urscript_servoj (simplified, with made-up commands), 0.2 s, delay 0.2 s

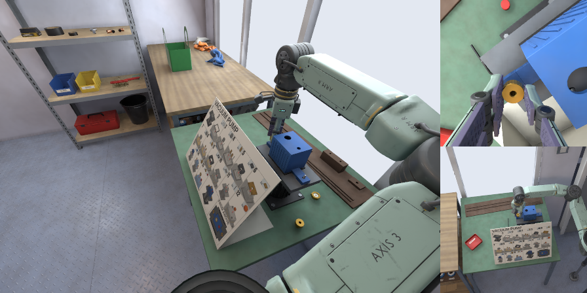R joints 68 110 -84 89 -70 96 -51, 727 -186 199, 0 0 -100, -96 27 0, 24. Torso joints 610. Base. Head 0 42. Camera 240 0 586, 74 0 -67, 0 -100 0
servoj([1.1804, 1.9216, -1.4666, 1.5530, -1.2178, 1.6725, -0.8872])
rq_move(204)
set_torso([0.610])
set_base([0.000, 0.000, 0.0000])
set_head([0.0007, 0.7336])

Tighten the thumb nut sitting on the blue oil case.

servoj([1.1787, 1.9650, -1.5112, 1.5465, -1.1739, 1.6394, 0.0337])
rq_move(255)
set_base([0.000, 0.000, 0.0001])
